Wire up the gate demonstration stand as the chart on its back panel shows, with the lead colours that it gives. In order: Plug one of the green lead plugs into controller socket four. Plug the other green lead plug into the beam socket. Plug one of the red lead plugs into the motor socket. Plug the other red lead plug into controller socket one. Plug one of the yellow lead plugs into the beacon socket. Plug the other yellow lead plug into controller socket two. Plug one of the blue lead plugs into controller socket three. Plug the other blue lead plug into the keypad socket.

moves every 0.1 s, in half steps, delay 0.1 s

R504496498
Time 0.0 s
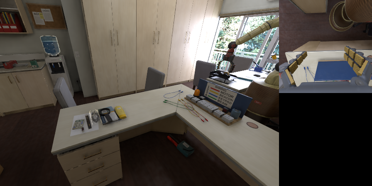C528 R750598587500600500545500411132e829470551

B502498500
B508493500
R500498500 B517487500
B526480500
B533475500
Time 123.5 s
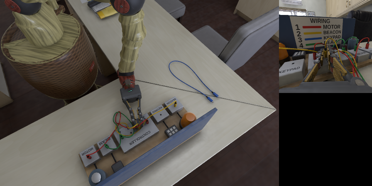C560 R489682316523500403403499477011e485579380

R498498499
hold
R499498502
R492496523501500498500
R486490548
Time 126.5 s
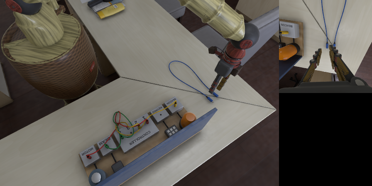C560 R577678354497600494575507565030e487561383

R494560498
R496528498
hold
hold
R496496498
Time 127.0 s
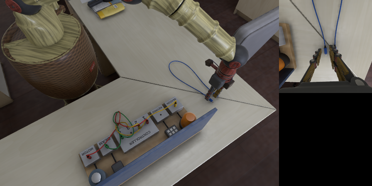C560 R577692354500600500580500559030e489569380

hold
hold
R496498500
R496502500500498500500
R495506502500496500500
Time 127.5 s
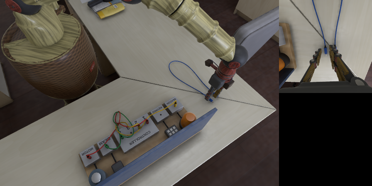C560 R577692354500600500580500559030e488569380

R497508503500494500500
R497508503500494500500
R495508502500494500500
R495508502500496500500
R496508500
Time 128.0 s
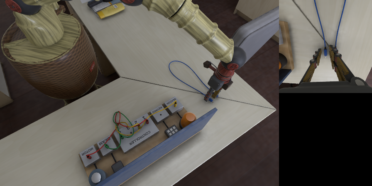C560 R576695355500600500577500563030e489571380

R498506499
R498506499
R497504501
R497504501
R496496500
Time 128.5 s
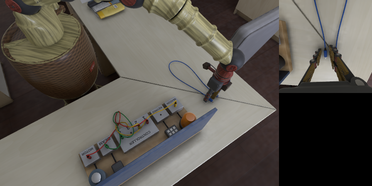C560 R576697355500600500577500564030e489573380

hold
R498496499
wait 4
R496498498500500500470
hold
hold
hold
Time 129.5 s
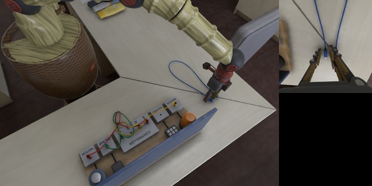C560 R576697355500600500577500564030e489573380

hold
R497498501
hold
hold
hold
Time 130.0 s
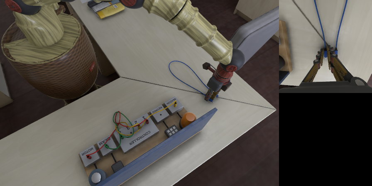C560 R576698355500600500577500564012e489573380

hold
hold
hold
hold
hold
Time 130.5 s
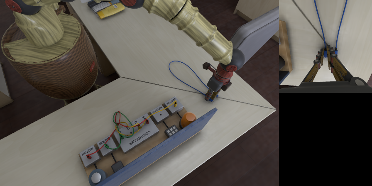C560 R576698355500600500577500564011e489573380

R496470500
R488442502497496501500
R466414507489482510500
R436410516480468522500
R411416525470454533500
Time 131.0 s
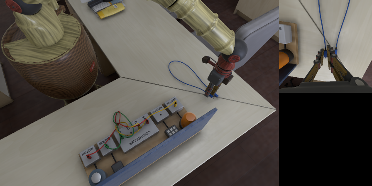C560 R572686356496600495571506570011e487564382

R391428529464446543500
R388442528459442550500
R394448524455440553500
R400456515455440554500
R403462508455440554500
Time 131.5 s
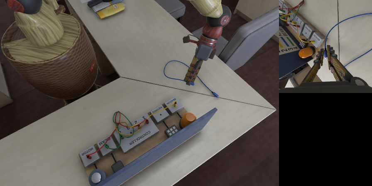C560 R546670363473585455520550584011e483545399

R404470495456442555500
R407476484456444557500
R409484474455448559500
R412492466455448559500
R414498463456448562500
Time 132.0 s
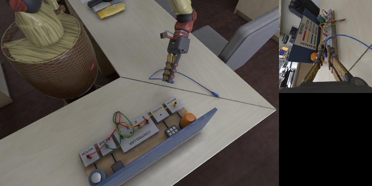C560 R522664361473546415452570553011e481545415

R413498460458448562500
R411500459461448564500
R408502456463448565500
R401508446468452564500
R399518432473456562500
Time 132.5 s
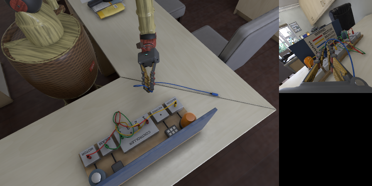C560 R500665350503506400407537499011e482555419

R407534418483466554500
R421544407489478541500
R440548398494492524500
R459544397498498510500
R482530411
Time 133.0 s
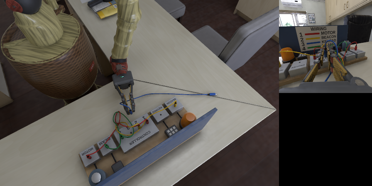C560 R480674327523500403403501477011e483571394

R497518431
R503506453
R505500469
R502498479
R503498484500502500500
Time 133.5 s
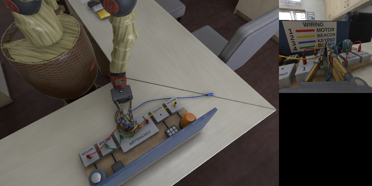C560 R480678313523500403403500477011e479576375

R500498489
R501496494
hold
hold
R498498499
Re507502494
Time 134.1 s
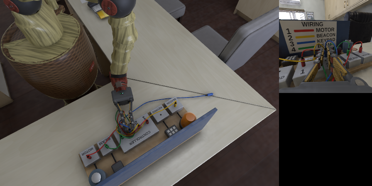C560 R480678311523500403403500477011e478575373

hold
hold
hold
R499500502
R499506502
R499510502
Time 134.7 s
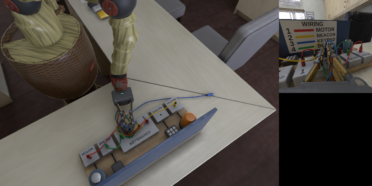C560 R480679311523500403403500477011e479576373

R500510500
R500508500
R500508500
R500508500
R500510500
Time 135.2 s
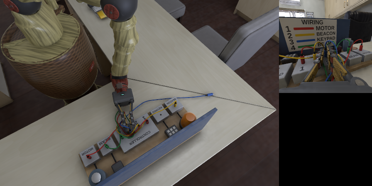C560 R480681311522499403403500478011e479579373

R500512500
R499514497
R499516497
R499516497
R500512500
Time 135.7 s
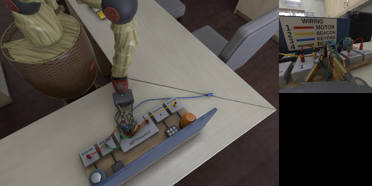C560 R480683311522498403403500478011e480581372

hold
R498508499
R498502499
R498500499
hold
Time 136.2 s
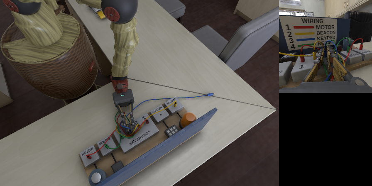C560 R480683311522499403403499478011e480581373

hold
R497496501500500500500
hold
hold
hold
R497496501501500498513
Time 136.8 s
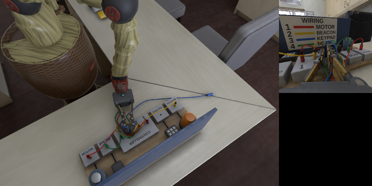C560 R480683311522499403403499478011e480580373

hold
hold
hold
hold
hold
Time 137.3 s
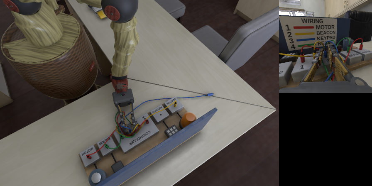C560 R480682311522500403403500478023e480580373

R497498501
R493498521
R488494547
R480474576503498499500
R478450591506498501500
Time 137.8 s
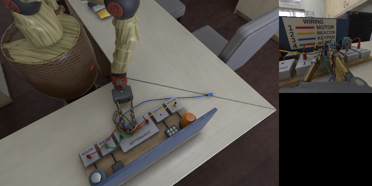C560 R479682318523500403403500477024e481580377

R487420575516500503500
R499400548525502507500
R531402535535506509500
R564424543542510509506
R595452558544520508500
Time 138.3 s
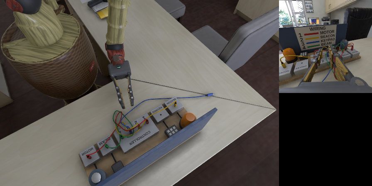C560 R480662334521522405402500478024e476548397

R608476568549530508500
R617492572552536505500
R617498572552536501500
R615500572552536496500
R612500573553538494500
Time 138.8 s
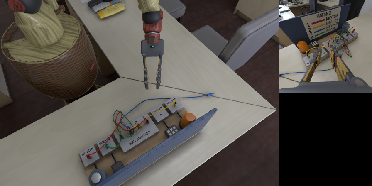C560 R508658352495560420400500505030e466522408

R615498572555544489500
R618500571557548485500
R622500560558554477500
R625498543557560470500
R629496514552564466500
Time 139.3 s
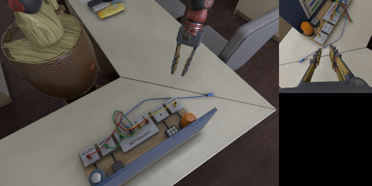C560 R539659370480590462412500547030e472526404

R630496487547564462500
R625508463536566463500
R617520446524566469500
R589558451512566481500
R557594464505562489500
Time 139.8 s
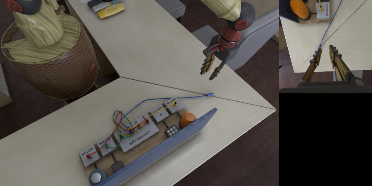C560 R571662363497600499453499588030e481541388

R526614481500554496500
R506608492498544495500
R497586497498526495500
R495560496
R497532497499502497500
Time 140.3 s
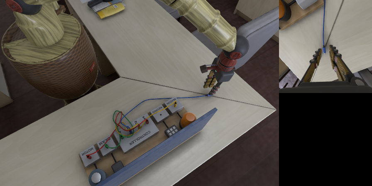C560 R576689360499600500488500599030e489563383

R499512497
hold
hold
R496496498
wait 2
R496496498
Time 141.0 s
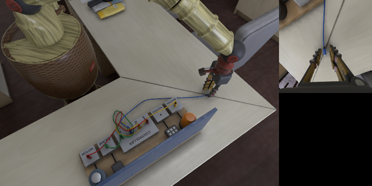C560 R576692360500600500488500599030e489566383

hold
R496496498
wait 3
R497500497500498500500
R498502495500496500500
R498504495500494500500
R498502495500494500500
R498502495500494500500
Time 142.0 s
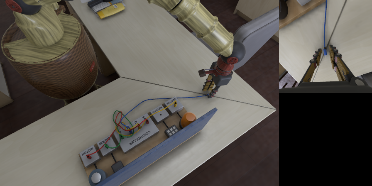C560 R576693359500600500486500599030e489567382

R498502495501494498500
R496504498
R496506498
R498506499
R498506499
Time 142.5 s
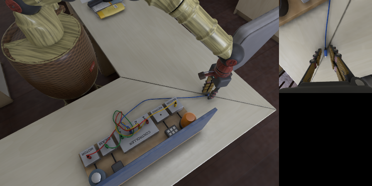C560 R576695359500600500482500598030e490568382

R496506500
R496506500
R496506498
R498506499
R498506499
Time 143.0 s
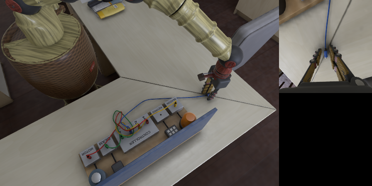C560 R576697358500600500482500598030e490570382

R498496499
hold
hold
hold
hold
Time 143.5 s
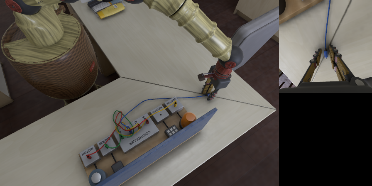C560 R576697358500600500482500598030e490570382

hold
R497498501
R497498501500500500490
R497498501500500500490
R496498498500500500490
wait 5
R498498499500500500476
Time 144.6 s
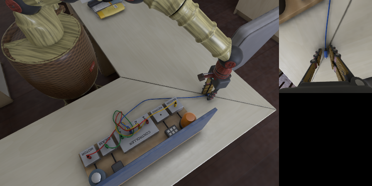C560 R576697358500600500482500598024e490570382

hold
hold
hold
hold
hold
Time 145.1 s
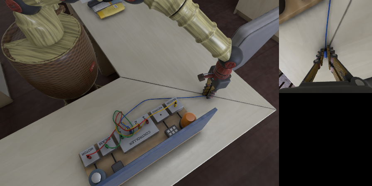C560 R576698358500600500482500598012e490571382

hold
hold
R496470500
R490442502497498503500
R468414508484486513500
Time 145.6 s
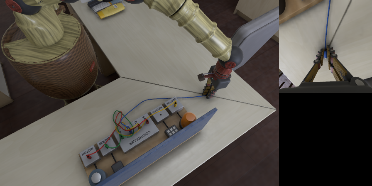C560 R576696358500600500482500598011e490569382

R441410516467474525500
R420418524452464536500
R406434525441460544500
R407448523436456546500
R414454517433456543500
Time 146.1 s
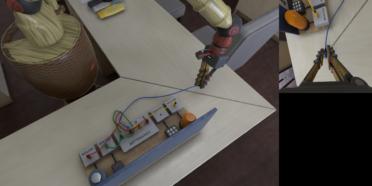C560 R561677363482593469457521588011e487552396

R416462512432454540500
R418468504433452539500
R420474498434452537500
R423482493436450538500
R425490487438446537500
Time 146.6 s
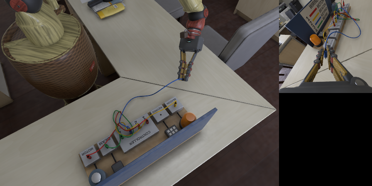C560 R540668366480552417418538543011e486551418

R423496482441442535500
R414502476447438536500
R410508467454436537500
R409518449464438532500
R415530430477446527500
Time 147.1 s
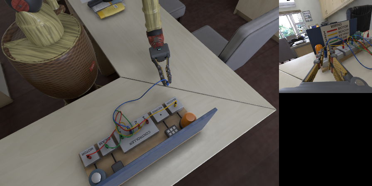C560 R519668361521506402403514480011e485560425

R442540412489466515500
R477542403497484503500
R504532415
R517518435
R516504459
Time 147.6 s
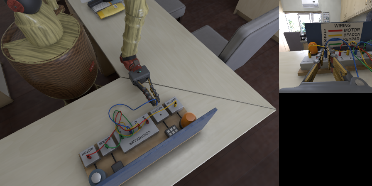C560 R509677339546500411411500454011e487573400

R512498472
R506496481
R505498485
R502498490
R501498494
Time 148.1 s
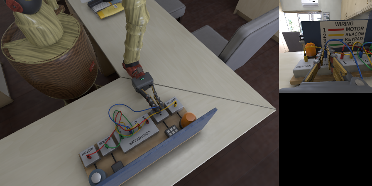C560 R512678332546500411411500454011e486574393

R500498496
hold
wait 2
R498498499
R501502498
R503506497
